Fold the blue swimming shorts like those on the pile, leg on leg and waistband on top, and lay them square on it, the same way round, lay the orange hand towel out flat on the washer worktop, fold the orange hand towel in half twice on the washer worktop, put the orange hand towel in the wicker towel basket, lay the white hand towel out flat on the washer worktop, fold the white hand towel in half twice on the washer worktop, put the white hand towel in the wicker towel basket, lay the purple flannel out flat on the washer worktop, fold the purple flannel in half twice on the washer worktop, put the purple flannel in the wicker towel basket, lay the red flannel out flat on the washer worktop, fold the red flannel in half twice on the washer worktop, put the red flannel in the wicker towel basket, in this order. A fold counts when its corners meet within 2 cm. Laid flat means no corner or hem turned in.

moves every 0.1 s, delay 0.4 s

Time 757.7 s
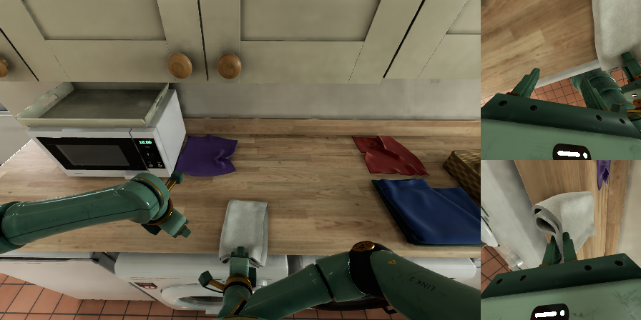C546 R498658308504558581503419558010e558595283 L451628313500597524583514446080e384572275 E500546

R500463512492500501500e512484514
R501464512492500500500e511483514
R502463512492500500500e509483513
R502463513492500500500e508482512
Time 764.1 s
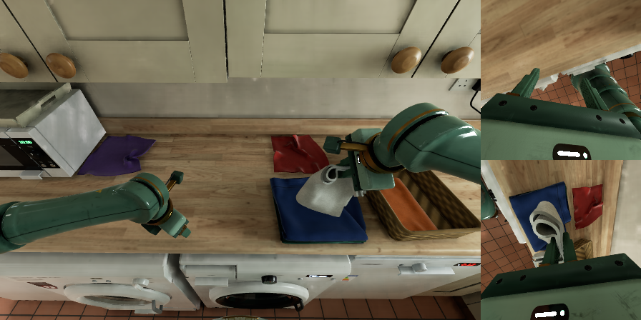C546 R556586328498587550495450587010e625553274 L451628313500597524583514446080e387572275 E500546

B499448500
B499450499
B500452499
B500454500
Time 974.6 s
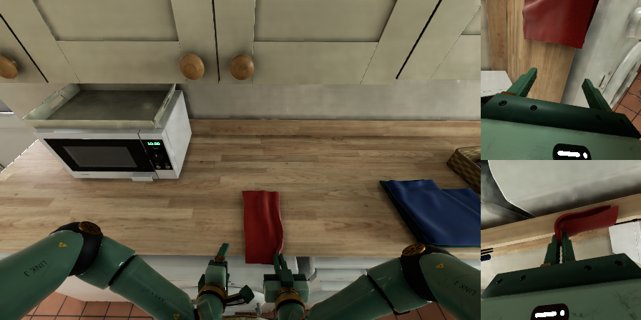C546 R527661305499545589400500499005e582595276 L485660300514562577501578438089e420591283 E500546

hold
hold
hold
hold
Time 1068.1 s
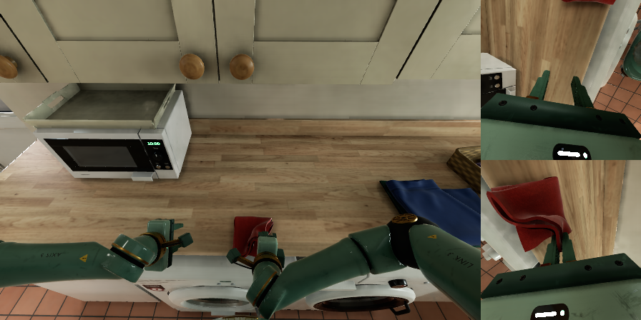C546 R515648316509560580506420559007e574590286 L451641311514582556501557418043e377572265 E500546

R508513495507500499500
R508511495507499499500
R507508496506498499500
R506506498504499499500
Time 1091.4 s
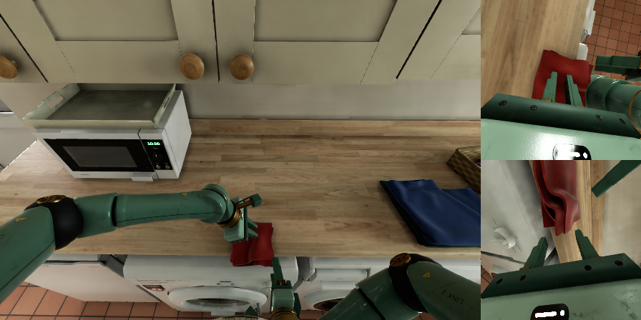C546 R523659297499541591499409541054e578599274 L504645316550586512502512401016e409579289 E500546

L486503489515498503504
L487504489515498504500
L489504488515498504504
L491505487514498503500
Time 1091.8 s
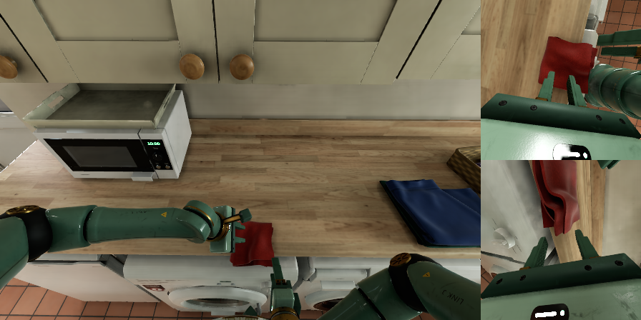C546 R523659297499541591499409541054e578599274 L496644312544584531501534406025e401583282 E500546

L493506486514498503500
L495508486515498503500
L498510485515498502504
L500514484515498502500
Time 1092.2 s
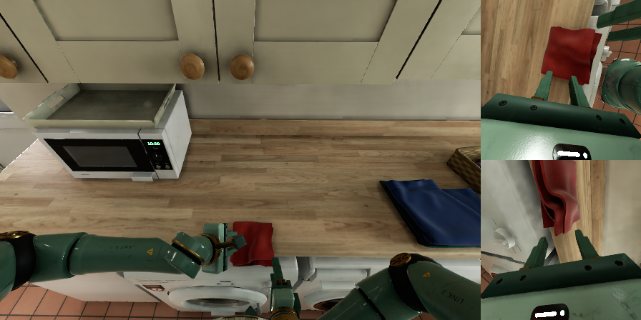C546 R523659297499541591499409541054e578599274 L491645308540579547501551414033e399588275 E500546

L502516483515498502500
L504515484514498502500
L504513486511498502503e514514485
L504510489508498501500
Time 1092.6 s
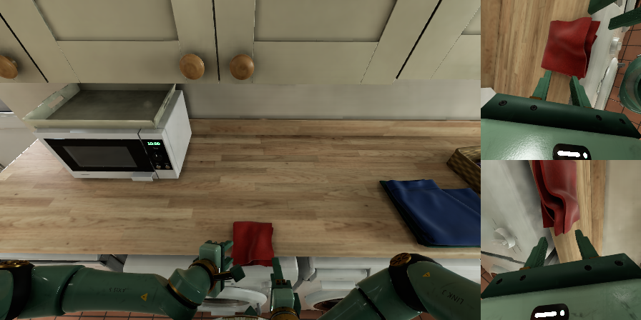C546 R523659297499541591499409541054e578599274 L489649301535567566501570428037e400597262 E500546

L503508492506499501500
L502504496
L500501498501500500500
hold
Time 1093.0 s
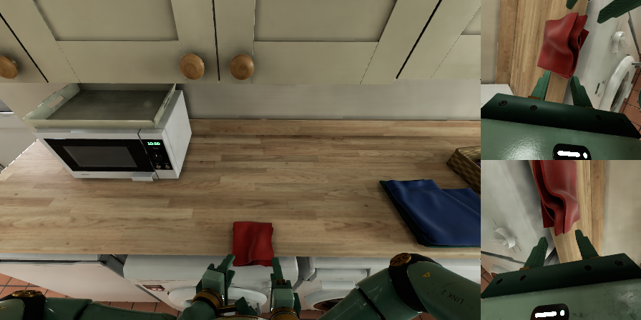C546 R523659297499541591499409541054e578599274 L491655295531555578501582442040e406603255 E500546

hold
R500502502502501500500
R500503505503501500500
R499504507504501500500
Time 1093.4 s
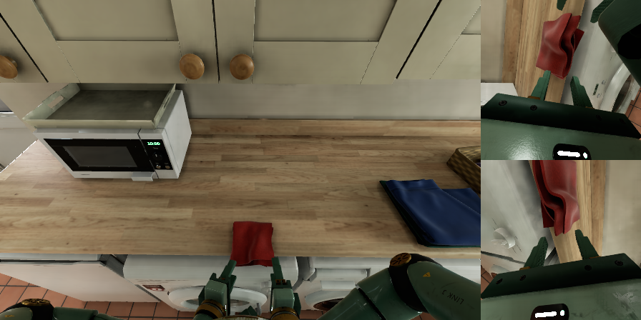C546 R523659297499541591499409541054e578599274 L491657293530551580501584446040e407604253 E500546

R499505509505501500503e490502500
R500504510505502500500e490502500
R500502511505502500500
R500502511504501500500
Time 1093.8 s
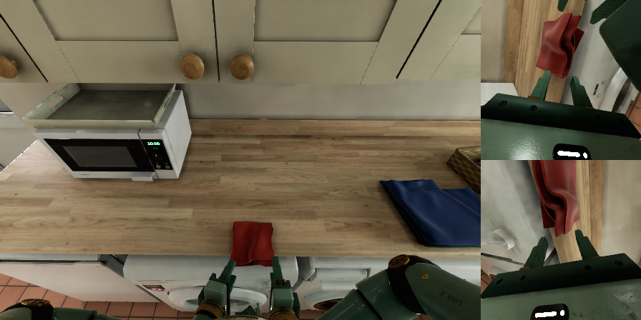C546 R523660298500538592500408538054e576600273 L491657293530551580501584446040e407604254 E500546

R500501513504501500500
R500500514503501500500
R500499512503501500491
R500498508504501500500
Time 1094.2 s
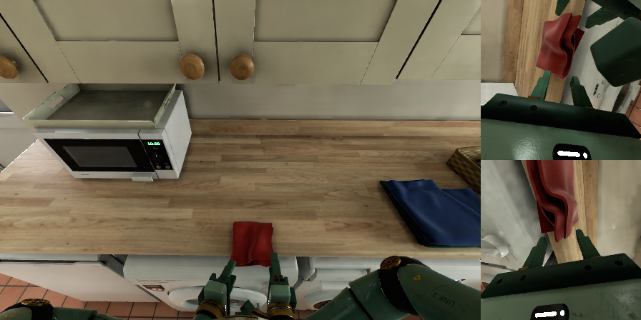C546 R523662302502532595500405532057e573601273 L491657293530551580501584446040e407604253 E500546

R500498503505500500473
R500498500505500499500
R500499498504500499490
R500501498503500500490
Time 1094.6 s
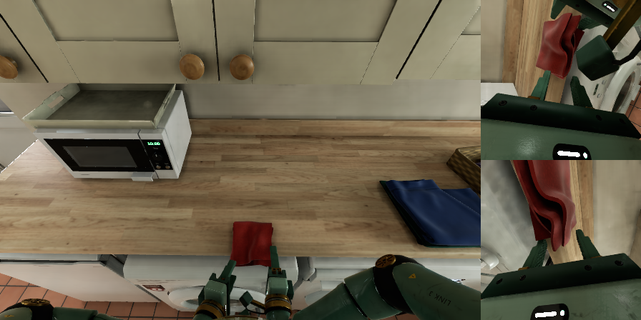C546 R523662308504526597501403526048e571601273 L491657293530551580501584446040e407604253 E500546

R500502498501500500493
R500502498500500500493
hold
hold
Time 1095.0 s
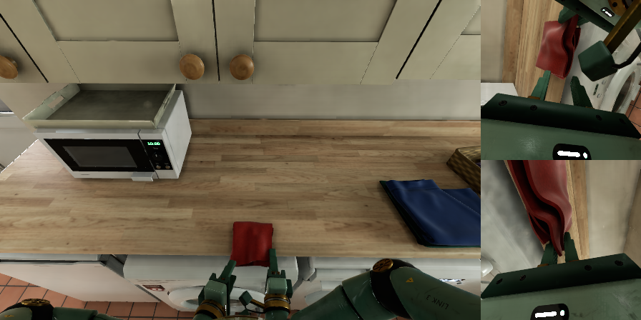C546 R523662308504519598500402519013e569603271 L491657293530551580501584446040e407604254 E500546

hold
hold
hold
R500497500499500500500
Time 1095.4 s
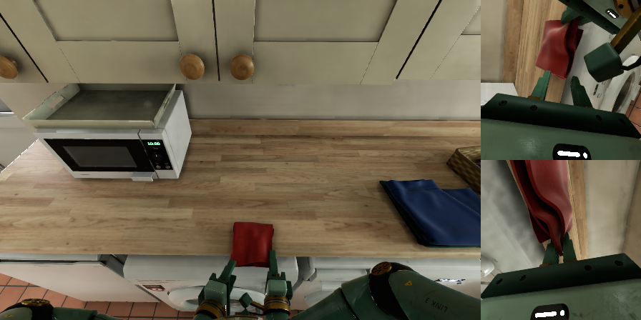C546 R523662308504519598500402519009e569603271 L491657293530551580501584446040e407604253 E500546

R500494500498500500500
R500491501497500500500
R499489501496500500500e506493510
R498488502496500501500
R498488502497500501500 L500500500
R499488502497501500500
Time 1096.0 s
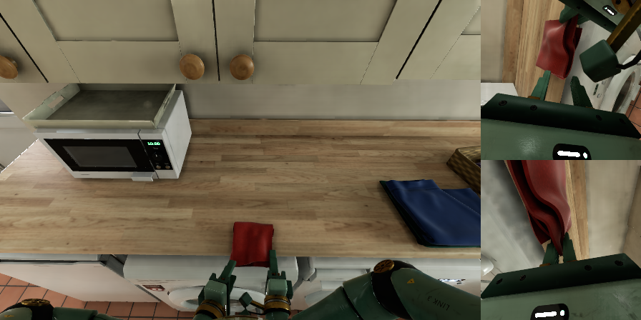C546 R523660308504521598500402521009e571602272 L491657293530551580501584446040e407604253 E500546

R498489502497501500500
R497490502497501500500
R497492502498500501500
R498494502498500501500
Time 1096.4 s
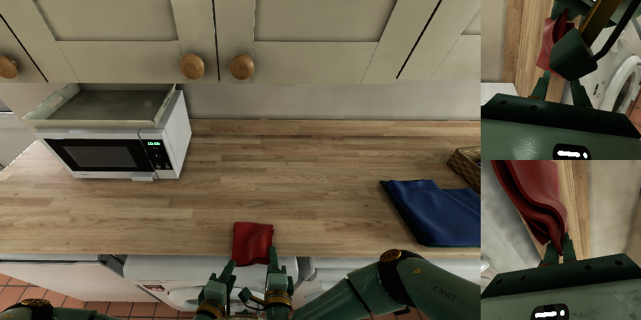C546 R522656309504526596501404526009e573599275 L491657293530551580501584446040e407604253 E500546

R499495501
hold
hold
hold
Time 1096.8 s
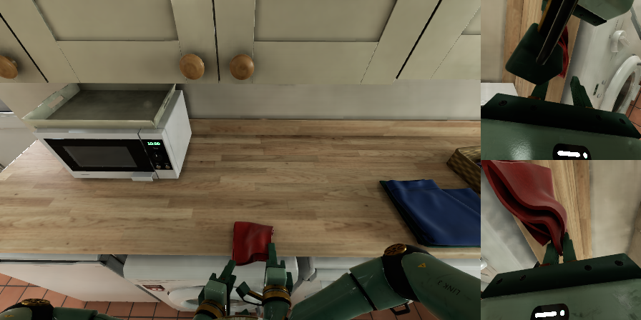C546 R521652310504531595501405531009e575597278 L491657293530551580501584446040e407604253 E500546

R501503499501500500500
R502507498502500500500
R503511498503500500500
R503513498504499500500
R503513497504499500500e492506495
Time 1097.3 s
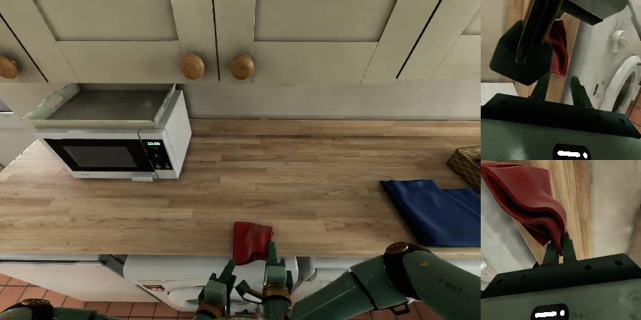C546 R521651310504531595501405531009e575597277 L491657293530551580501584446040e407604253 E500546

R502513497504500500500e491506494
R501512498504500500500e491507493
R502510498504500500500e493506493
R501508498
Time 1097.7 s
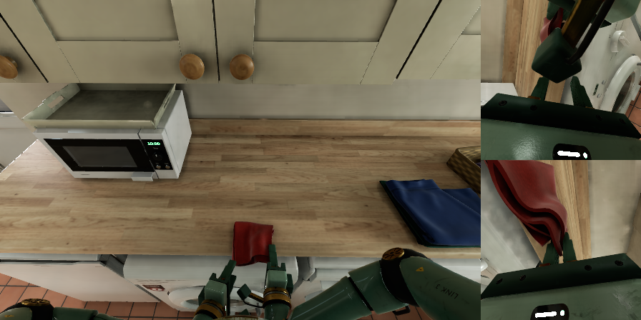C546 R522656309504526597501403526009e573599275 L491657293530551580501584446040e407604254 E500546

R500505499502500500500
R500503500
hold
hold
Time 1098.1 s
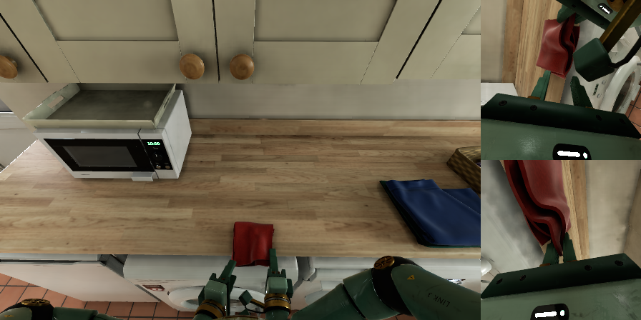C546 R523661308504520598501402520009e570602273 L491657293530551580501584446040e407604254 E500546

hold
R501500500500501500527
R501501500500502500536
R501503499500504500500
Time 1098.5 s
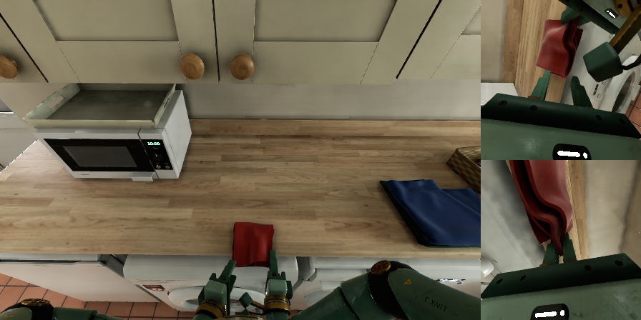C546 R523662308504519598501402519009e569603271 L491657293530551580501584446040e407604254 E500546

R501504498500506500508
R502503498500506500500
R503501499500506500500
R503500500500506500500
R503500500499505500491
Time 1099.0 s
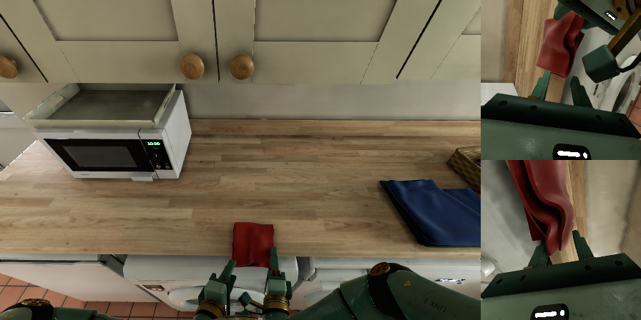C546 R523663308508519598501402519046e567604269 L491657293530551580501584446040e407604253 E500546

R502498500
R500496500500501500488
R500496500
R500497500
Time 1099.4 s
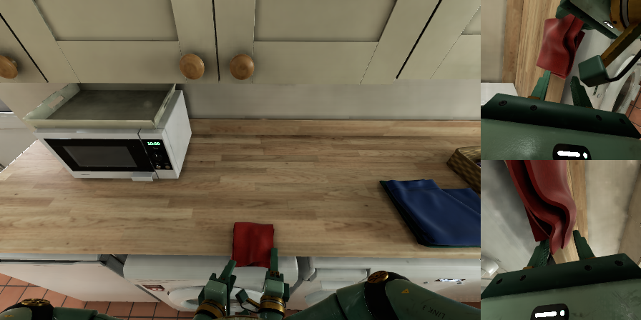C546 R524664308517519597503402518046e566606267 L491657293530551580501584446040e407604253 E500546

R500497500
hold
hold
R500500500
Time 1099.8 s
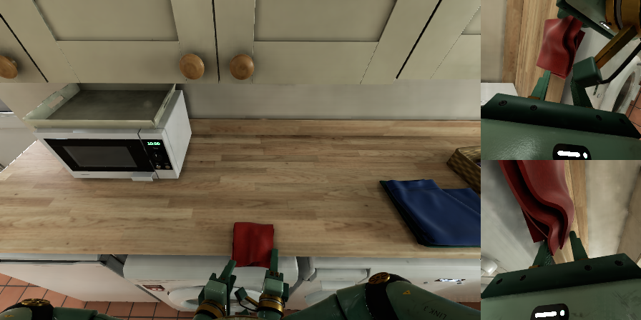C546 R524663308518519596503402519033e567605267 L491657293530551580501584446040e407604253 E500546

R500500500500500500494
hold
hold
hold
R500499500500500500494
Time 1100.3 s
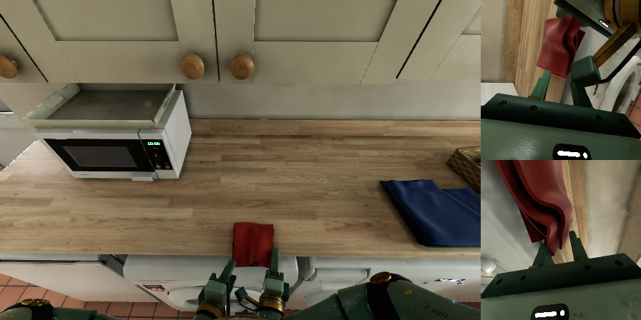C546 R524662308518519596503402519033e567605267 L491657293530551580501584446040e407604254 E500546

hold
hold
hold
R499500500500500500490
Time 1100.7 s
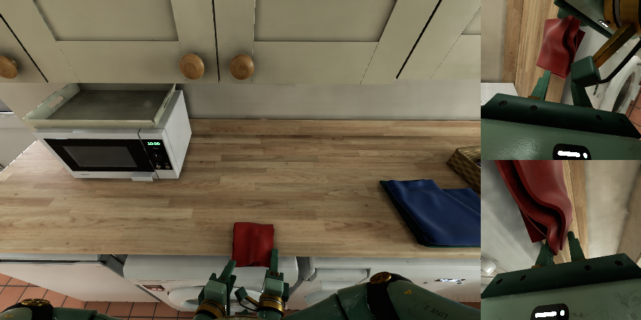C546 R524662308518519596503402519021e567605267 L491657293530551580501584446040e407604254 E500546

R499500499
R500500499500500500494
R500501499500500500494
R500501499
hold
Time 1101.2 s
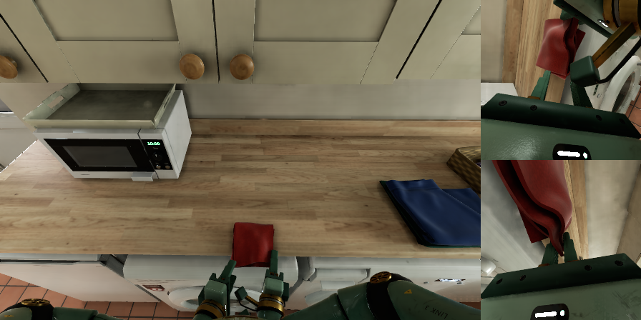C546 R524662308518519596503402519011e567605267 L491657293530551580501584446040e407604254 E500546

hold
hold
hold
hold
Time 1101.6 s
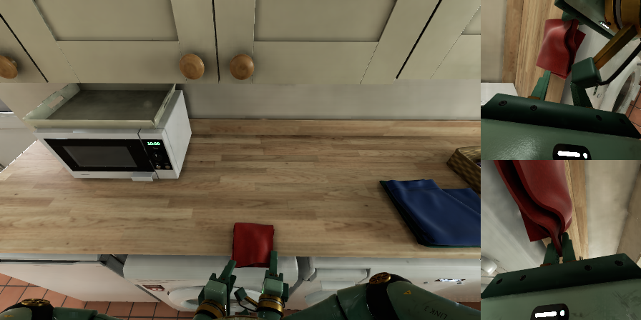C546 R524662308518519596503402519007e567605266 L491657293530551580501584446040e407604254 E500546

R500497500
R499494500499500500500
R499491500497500500500
R498488500496500501500
R497487500497500501500
R497488501497500501500e505495508
R496488502497500501500
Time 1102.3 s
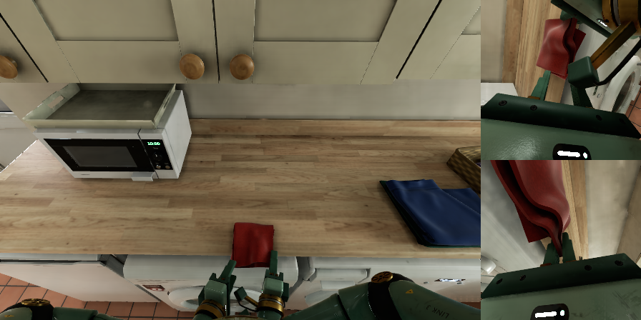C546 R524660308518521596503402521007e569605267 L491657293530551580501584446040e407604254 E500546

R496489502496500501500
R497490502
R497491502498500501500
R497494501498500501500
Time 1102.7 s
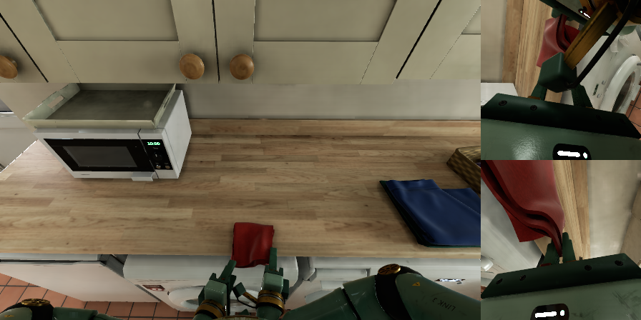C546 R522655308518527595505404526007e572603270 L491657293530551580501584446040e407604254 E500546

R498496501498501500500
hold
R499499500
hold
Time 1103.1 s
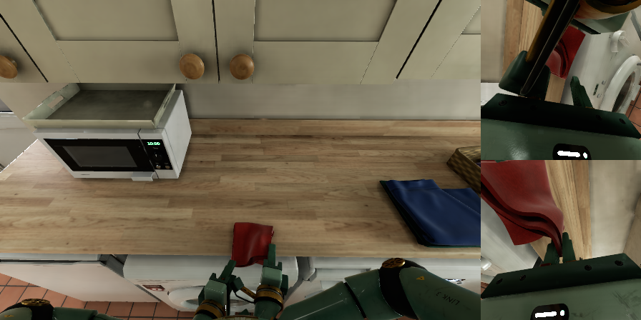C546 R521651309517531594506405530007e573601272 L491657293530551580501584446040e407604254 E500546

R500499499
hold
hold
R500500500
L500500500503501499500
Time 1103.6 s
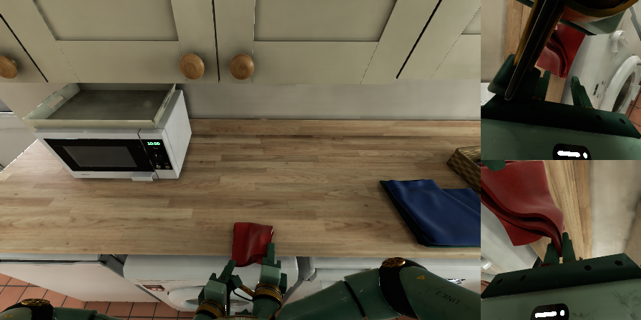C546 R521650309518531593505405531007e573601272 L491657293530551580501584446040e407604253 E500546

L501501501506502499505
L502502501508504498500
L503502501509505498506
L503502501510505498500
L503502501510505498503
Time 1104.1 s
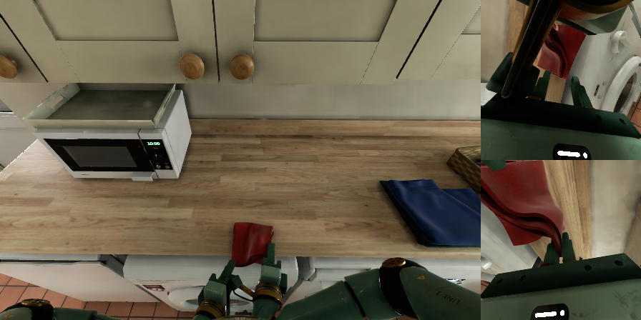C546 R521650309518531593505405531007e573601272 L491657293532548582500586450042e407604253 E500546

L503501502510505498500
L504501502511505498503
L505502502511504498500
L505502503511504499500
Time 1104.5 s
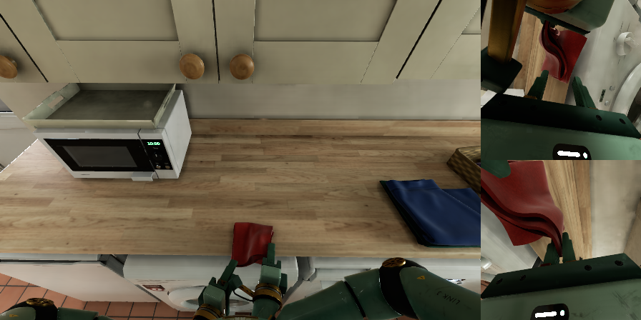C546 R521650309518531593505405531007e573601272 L493658294539535585500593462051e408605254 E500546

L506501504511504499500
L506500505510503499500e512502505
L506500505506502500500
L505500507502501500503
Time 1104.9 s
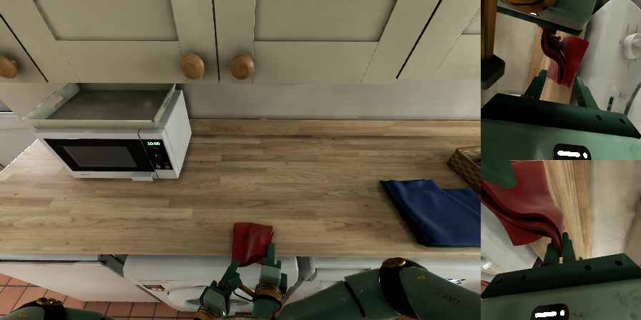C546 R521650309518531593505405531007e573601272 L495659295545520587500598478054e411606254 E500546

L504500506
L502500505500500500500
L501500503
hold
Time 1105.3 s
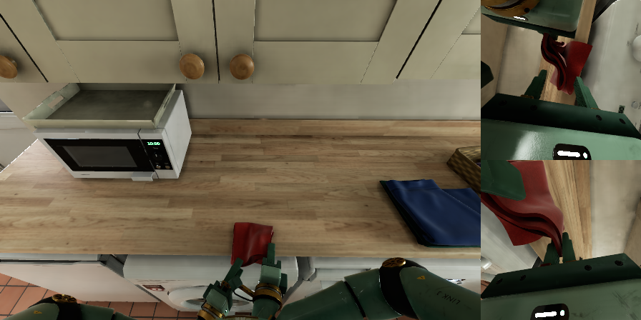C546 R521650309518531593505405531007e573601272 L497659298549511587500599488057e416607256 E500546

hold
hold
hold
hold
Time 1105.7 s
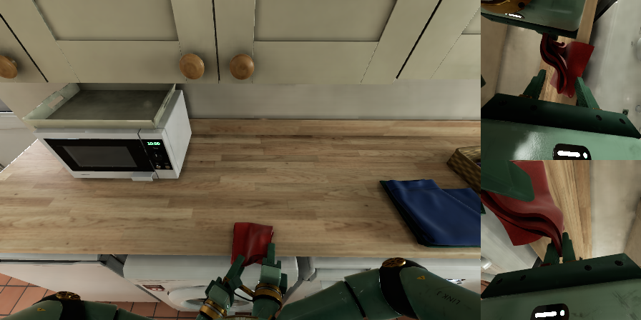C546 R521650309518531593505405531007e573601272 L498659299549511587500599488057e416607257 E500546

L500499501
L501498502501500500500
L502498504
L503498505
L503498506501500500500
L502498506
L502498506
L502499506500500500497
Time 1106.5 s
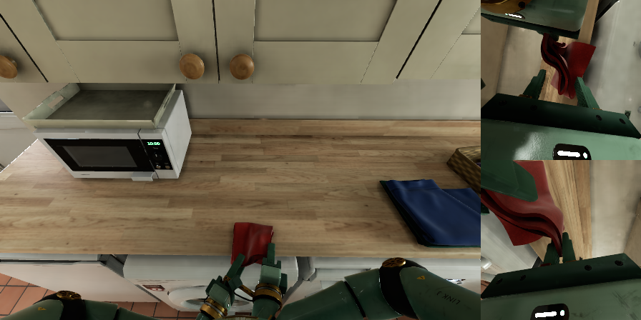C546 R521650309518531593505405531007e573601272 L498659300549510587500599489057e417606257 E500546

L502500506
L501500507500500500496
L501500506
L501500503500500500474
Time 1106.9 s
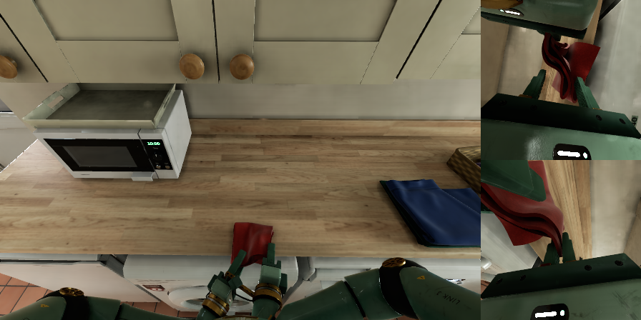C546 R521650309518531593505405531007e573601272 L499658303549509587500599490057e418606259 E500546

L500503501498500500500
L500505499497500500486
L500506499497500500500
L500505498498500500495
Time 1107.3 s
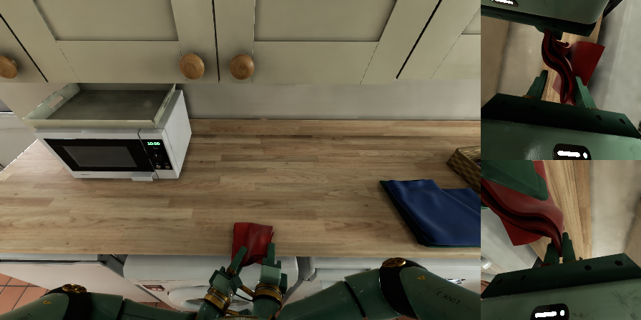C546 R521650309518531593505405531007e573601272 L500658306549509587500599490035e418606260 E500546

L500504499499500500495
L500503499499500500500
hold
hold
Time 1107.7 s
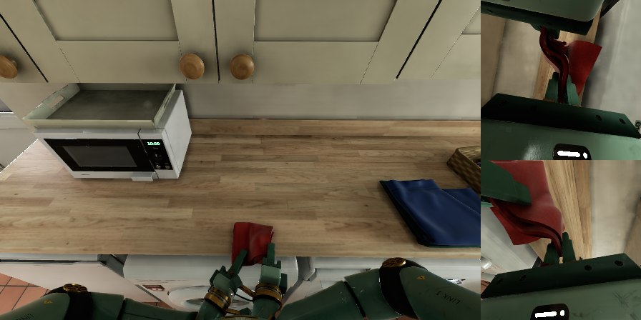C546 R521650309518531593505405531007e573601272 L500660306549512587500599486009e419606259 E500546

hold
hold
hold
hold
L499498500499500500500
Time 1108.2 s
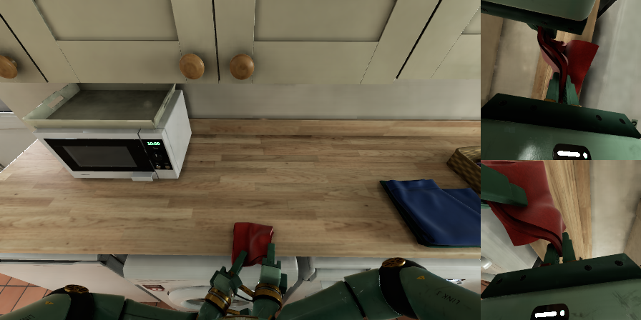C546 R521650309518531593505405531007e573601272 L500661305549512587500599485009e419606259 E500546

R499499500 L497495500
R499499500501500501500 L496493501498500500500
R498500500 L495492502498500500500
R497500499 L495491502498500500500
R497500499501500500500 L495491502498500500500
R496500500 L494491502498500500500
R495500500501500499500 L493492502498500500500
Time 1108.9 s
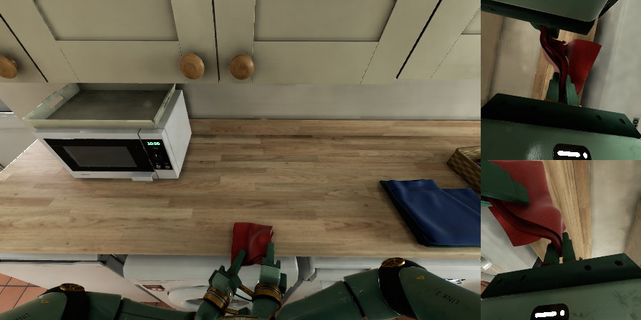C546 R520650309518530594506405530007e572602272 L499659306549514586500599483009e416605260 E500546

R493500500 L491492503497501500500e488491507
R492500500501501500500 L491491503497501499500e487490508
R492500501 L491492502498501499500
R494501500501501500500 L493494502498501500500
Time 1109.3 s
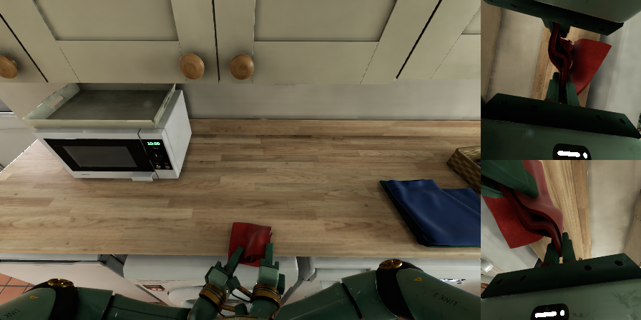C546 R519650309518529594506404529007e570602271 L496655306548517586500598481009e411603261 E500546

R496501499502501500500 L496497501
R499503498 L498501500
R501505497502500499500 L501505499502500499500
R502508496503500499500 L503508499503501499500
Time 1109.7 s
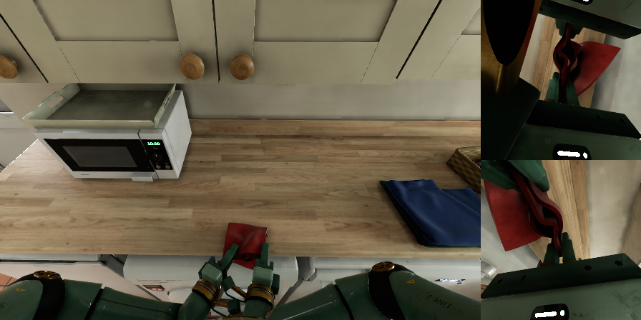C546 R516651309519528594505404527007e567603270 L492652307550520584500597477009e406599264 E500546

R503509497503500500500 L503510498503501500500
R503509497503500500500 L503510497503501500500
R504509497503500499500 L504509497502500500500
R504509497e495502498 L504509498502500500500
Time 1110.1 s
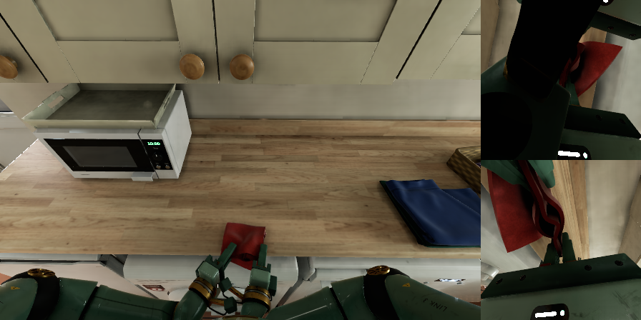C546 R515653308520524595505403524007e565605268 L492653308550518584501598478009e407600263 E500546

R504507498501500500500 L504507498502500500500
R503506499501500500500 L503506499
R503505499 L503505499501500500500
R502503499501501500500 L502504499
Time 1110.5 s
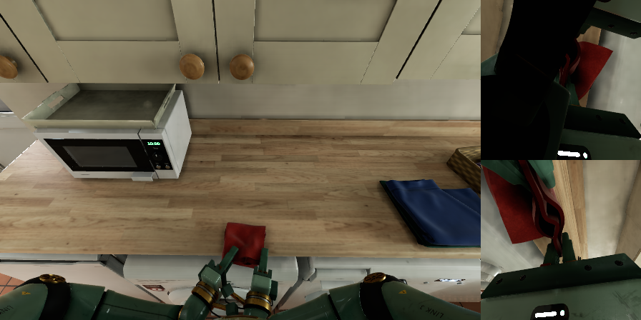C546 R517657307521520596504402520007e563606266 L493657307551515585500598482009e411603262 E500546

hold
hold
hold
hold
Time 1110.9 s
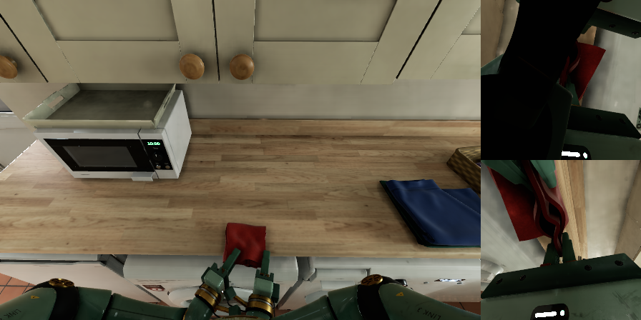C546 R518659307521519596504402519007e563606265 L495660306551513585500599485009e414604261 E500546

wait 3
R500500497500498500519
R501500495500496500528
R501502492499493500500
R500505489499491500500
